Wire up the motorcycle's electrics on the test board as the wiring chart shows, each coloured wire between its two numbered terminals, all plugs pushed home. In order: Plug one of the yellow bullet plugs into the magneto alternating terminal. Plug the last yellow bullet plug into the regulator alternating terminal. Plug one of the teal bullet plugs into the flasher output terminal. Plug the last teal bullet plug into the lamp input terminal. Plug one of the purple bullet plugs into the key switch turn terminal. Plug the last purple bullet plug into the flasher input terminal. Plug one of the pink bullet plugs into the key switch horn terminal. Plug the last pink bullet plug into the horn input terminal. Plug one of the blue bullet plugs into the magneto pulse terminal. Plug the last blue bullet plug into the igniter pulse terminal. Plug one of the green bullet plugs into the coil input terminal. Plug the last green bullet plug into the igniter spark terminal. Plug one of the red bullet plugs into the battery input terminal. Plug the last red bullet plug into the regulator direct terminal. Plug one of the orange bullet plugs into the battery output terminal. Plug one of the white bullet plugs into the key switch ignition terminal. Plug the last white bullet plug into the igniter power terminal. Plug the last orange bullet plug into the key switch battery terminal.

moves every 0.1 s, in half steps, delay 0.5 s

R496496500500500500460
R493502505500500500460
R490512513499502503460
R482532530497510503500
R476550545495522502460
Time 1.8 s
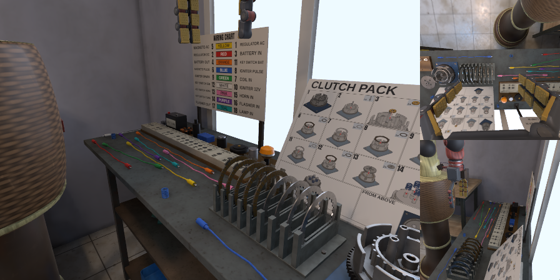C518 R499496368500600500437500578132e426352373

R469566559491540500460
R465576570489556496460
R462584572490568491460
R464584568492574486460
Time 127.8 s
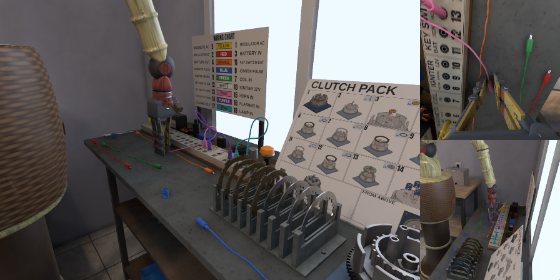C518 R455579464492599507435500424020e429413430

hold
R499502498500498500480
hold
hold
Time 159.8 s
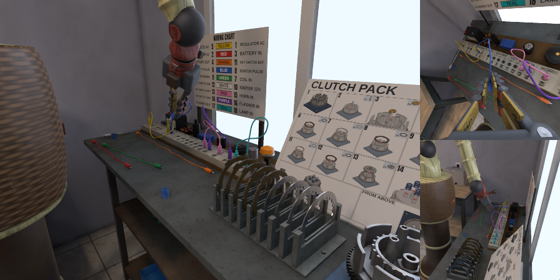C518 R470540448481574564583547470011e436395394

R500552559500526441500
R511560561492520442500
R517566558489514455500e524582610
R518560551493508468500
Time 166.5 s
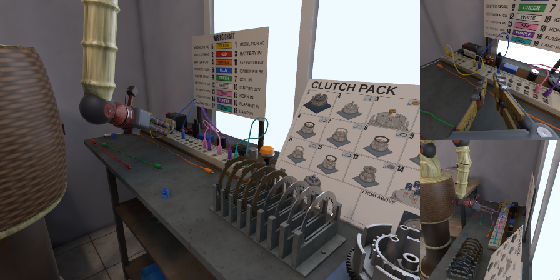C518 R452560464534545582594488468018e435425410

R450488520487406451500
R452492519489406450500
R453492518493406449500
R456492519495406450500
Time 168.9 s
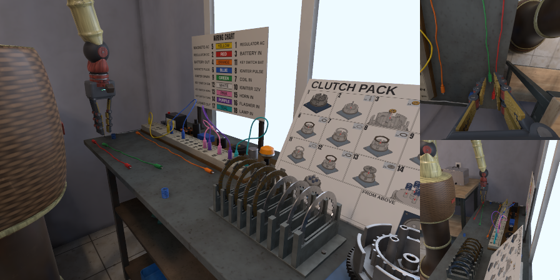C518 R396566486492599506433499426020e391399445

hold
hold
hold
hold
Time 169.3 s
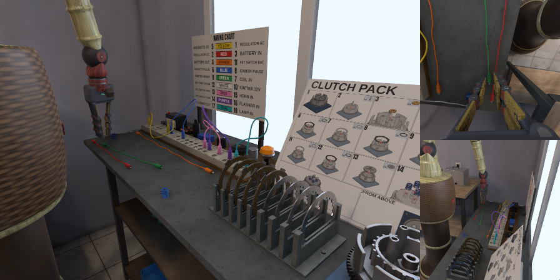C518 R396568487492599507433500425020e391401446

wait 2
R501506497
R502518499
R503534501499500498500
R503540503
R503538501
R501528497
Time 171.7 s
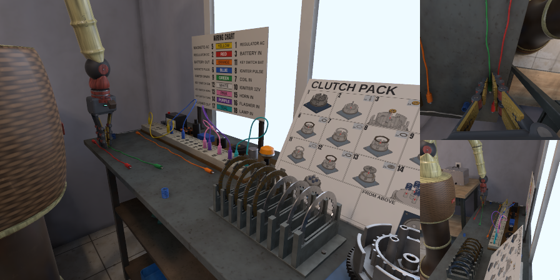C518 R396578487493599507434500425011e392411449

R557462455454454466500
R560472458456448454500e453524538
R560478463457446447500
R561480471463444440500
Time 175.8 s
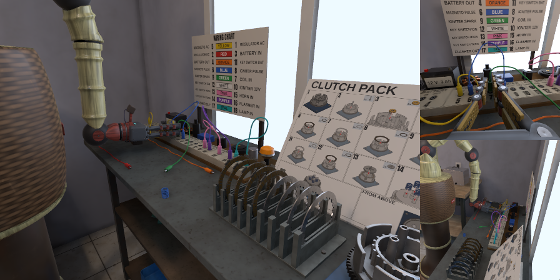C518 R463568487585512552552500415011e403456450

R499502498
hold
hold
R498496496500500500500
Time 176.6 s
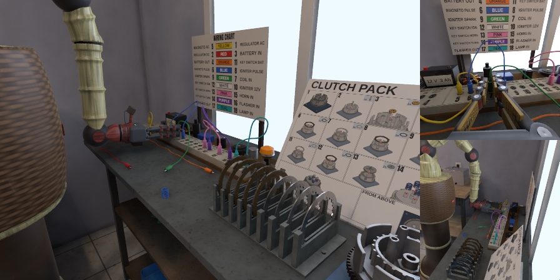C518 R463569487585512552552499415011e403456450

hold
hold
hold
R498496496500500500510
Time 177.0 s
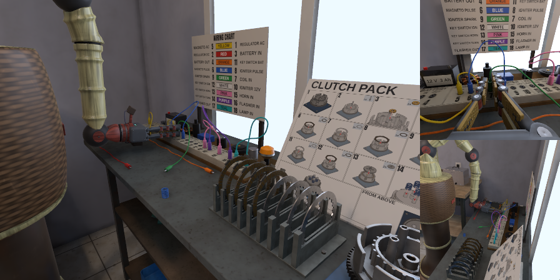C518 R463569487585512551552499415011e403456450

R498496496500500500505
hold
hold
hold
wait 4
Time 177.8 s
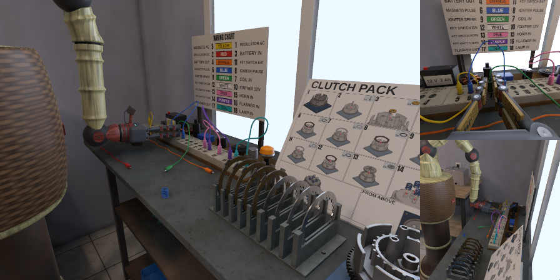C518 R463569487585512552552499415014e403456450

R492496492501500502500
R481496487
R464488472500500504500
R446476456501502508504
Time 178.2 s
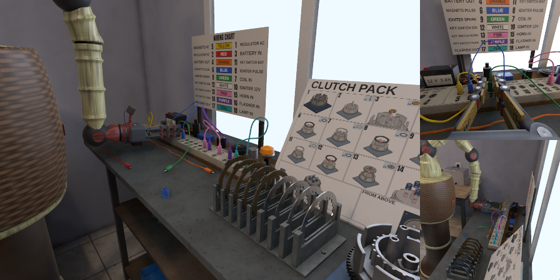C518 R463569487585512552552499415016e403456450

R435464441510512517500
R436460434520524526500
R450460437532538534500
R469466439545552542500
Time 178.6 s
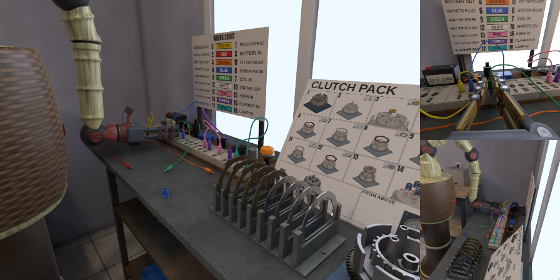C518 R460569486585513552552500415016e402455450

R489472446554564544500
R501476447559570540500
R507480451563574534500
R510484454565578528500
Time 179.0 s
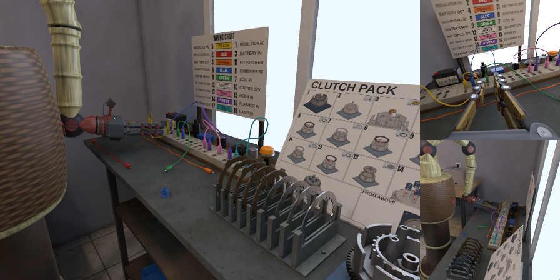C518 R448562474587521544542514410020e390445451

R512486458566580526500
R513488459566582521500
R513490459566584517500
R514492461565584513500
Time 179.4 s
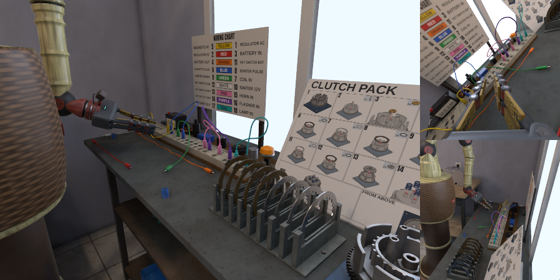C518 R446557463592536515493554416020e381430450

R514492463563586509500
R515492465562588506500
R513492466560590502500
R513492466559592500500
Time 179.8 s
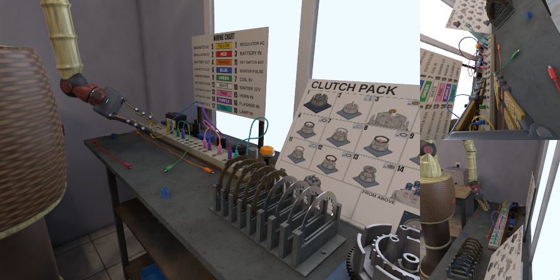C518 R448555455585550485448578465020e384418447

R513494466556592497500
R514494468553594496500
R512496468550596493500
R513494470549598492500
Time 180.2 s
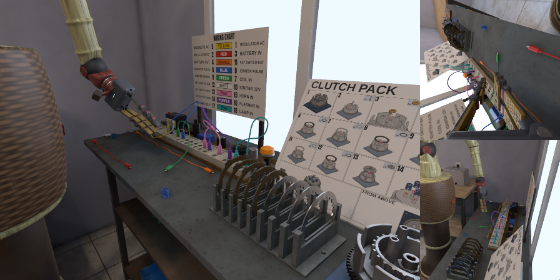C518 R450554448567566465444575534020e392410441

R512496468544598491500
R514496468542600490500
R514498468539602489500
R514498468536602488500
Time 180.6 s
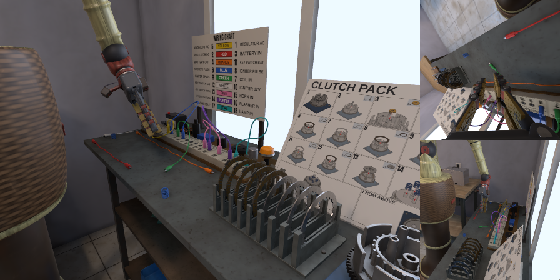C518 R453554442542580457486552584020e401404433

R514498468533602490500
R514500468531604491500
R517508464527602492500
R519518459523600492500
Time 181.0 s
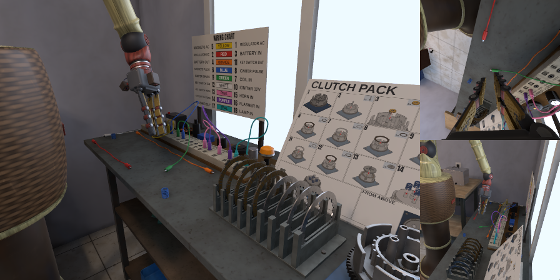C518 R456554436519591463551523583020e409399424

R520528456517586495500
R519538459512566497500
R514540468505542498500
R508534479502522499500
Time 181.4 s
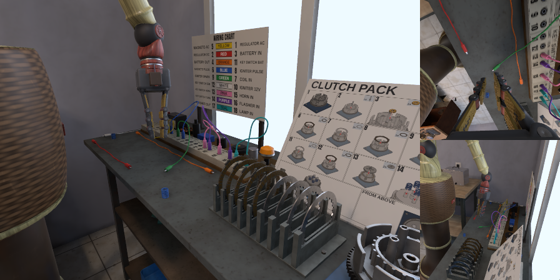C518 R459554430503597477596504529020e414396413

R504518489
R500506496501502497500
hold
hold
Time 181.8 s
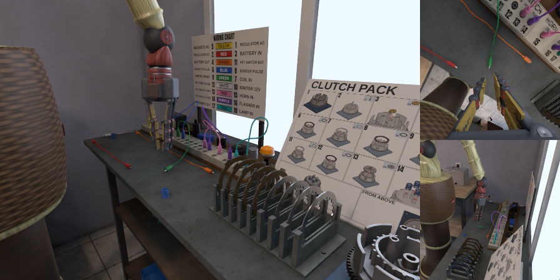C518 R463561422496599489596501474020e421399406

R499496498
hold
Re531490521
R500498500
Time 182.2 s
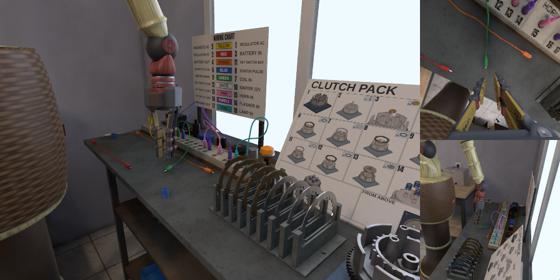C518 R464565420496599490594501467020e424403405

R500498500
hold
hold
hold
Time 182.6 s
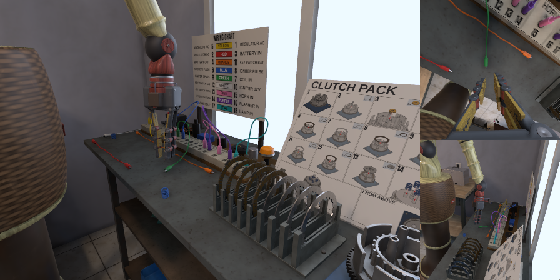C518 R464565420496599490595500467020e424403405

R500502511
R502508525500502500500
R505520541500506500500
R506532552500510500500
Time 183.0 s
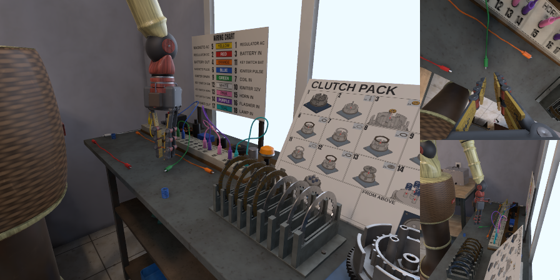C518 R464565420496599490595500467020e426402406

R504544549502510499500
R503548536502508499500
R500540515
R500528504
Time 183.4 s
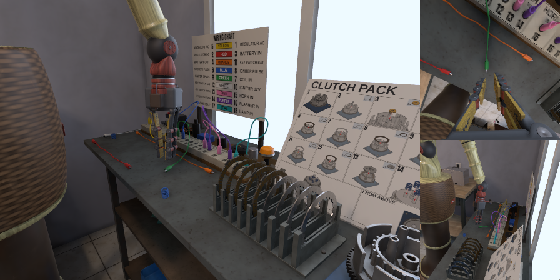C518 R464566424496599489594500466020e426403407

R499516498
R498508496
hold
hold
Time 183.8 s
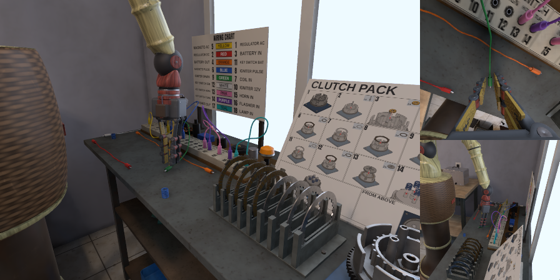C518 R465576433495599489592500461020e429412414

R499502498
R499502498500500500480
hold
hold
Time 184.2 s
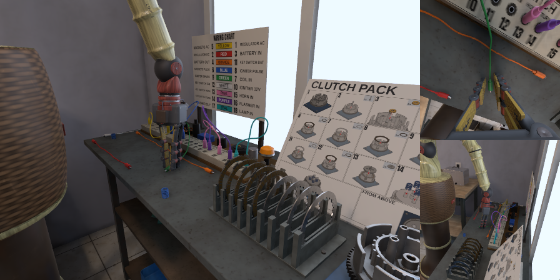C518 R465579433496599490592500461020e431415415

hold
hold
hold
hold
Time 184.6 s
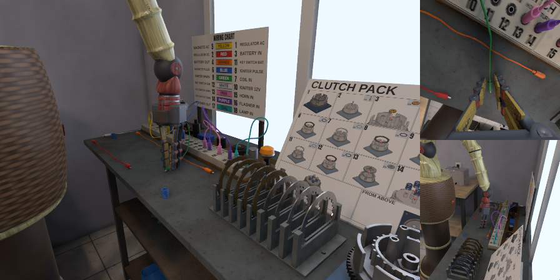C518 R465579433496599490592500461020e431415415

hold
hold
hold
R495486498
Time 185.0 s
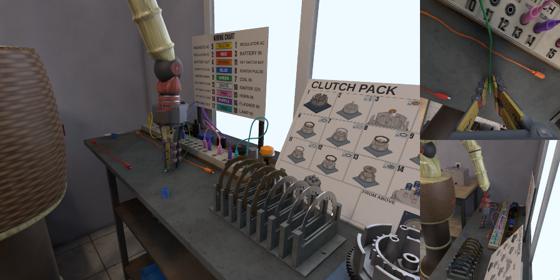C518 R466579433496599490592500460012e431416415

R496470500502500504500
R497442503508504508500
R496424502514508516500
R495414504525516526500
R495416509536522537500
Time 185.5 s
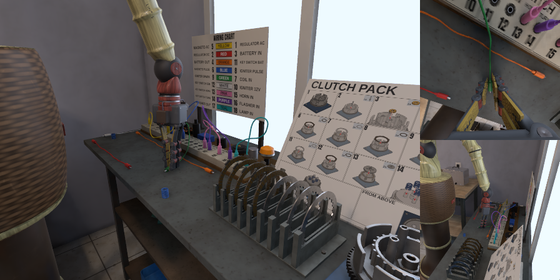C518 R466579433496599490592500460011e431416415

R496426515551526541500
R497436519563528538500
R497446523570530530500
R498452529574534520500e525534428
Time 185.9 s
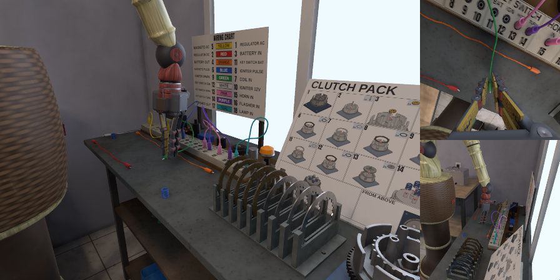C518 R465568434489599497590508457012e429408412

R496460535574536509500e528540440
R496468541574540498500
R496478545569542487500
R496490550561546475500
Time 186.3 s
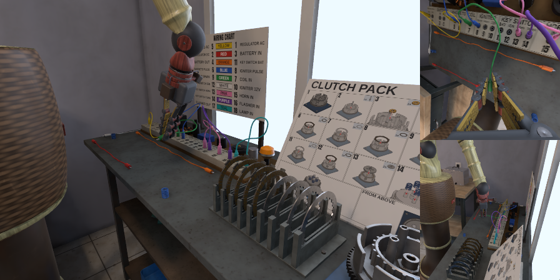C518 R464554437468588534575546452011e433403399

R499498553550548460500
R501508552538548446500
R507516550519544433500
R511524550503540422500
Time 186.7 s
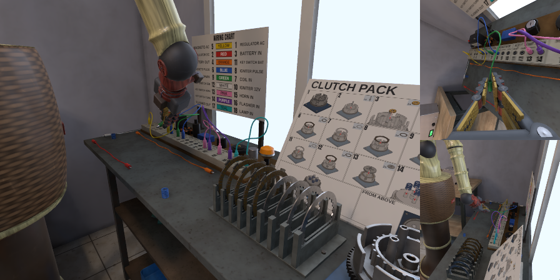C518 R463547445479558579562571465011e437409386

R518530551489534420500
R521538552482528425500
R523540553483520437500e535582624
R524542549487514455500
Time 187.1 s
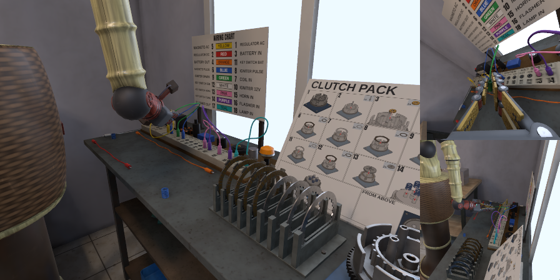C518 R464548456518530593571561466011e434422387

R524540540492508471500
R517532528
R506510508
hold
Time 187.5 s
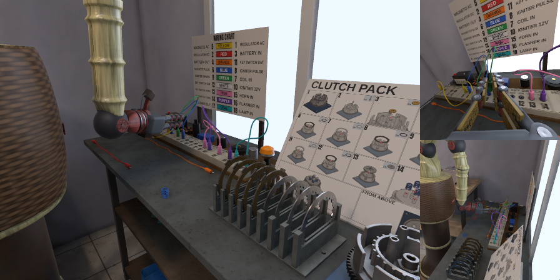C518 R468554467550518585584516447011e433436405

hold
R499498498
hold
hold
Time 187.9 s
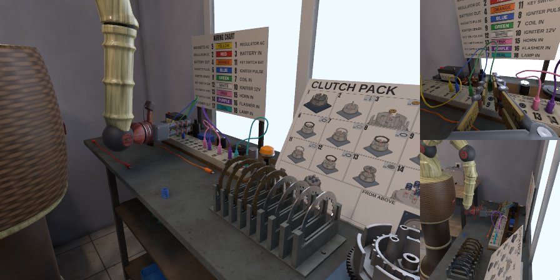C518 R473562474556513582582500443011e437448419

R499498498
hold
R498500495
R495504489
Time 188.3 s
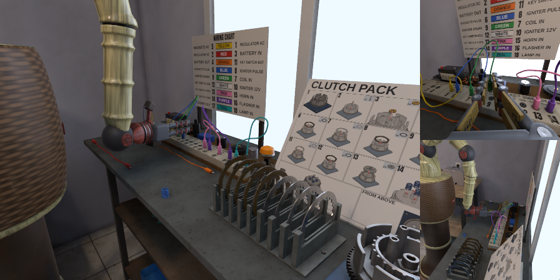C518 R472562474556513582582500443011e437448420

R494510485
R496514486
R499512492
R501510497
R505504507
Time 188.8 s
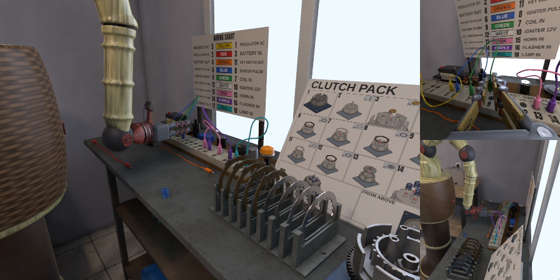C518 R472562474556513582582500443011e437449420

R509500516
R510496517
R508496514
R503496503
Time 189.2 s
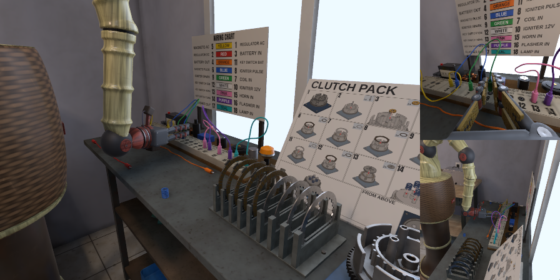C518 R472565472556513582582500443011e437452418

R495498489
R491498484
hold
R498498496
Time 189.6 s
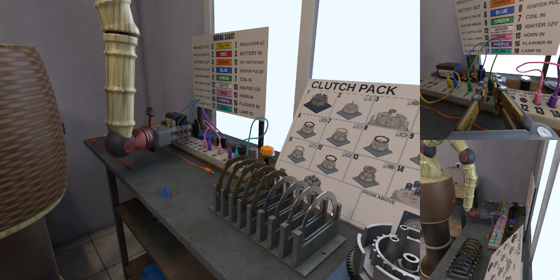C518 R473566475556513582582500443011e437453420

R499504498
R498510496
R496514495
R496516495
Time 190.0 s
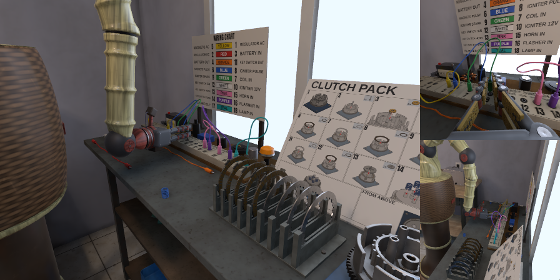C518 R473566474556513582582500443011e437453420

R494518496
R494518496
R496514495
hold
